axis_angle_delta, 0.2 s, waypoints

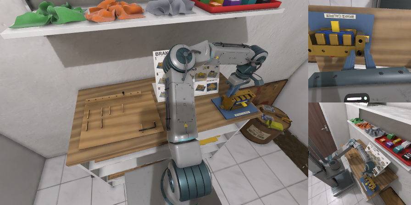R 376 -413 111, 0 0 -100, -13 99 0, 22. Base. Head -15 49. Camera -1 129 610, 64 -17 -75, -26 -96 0

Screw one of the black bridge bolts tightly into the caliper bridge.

position: -0.1 0.0 0.0; gripper: 0.0
base: 0.0 0.0 0.0
head: 0.1 0.0
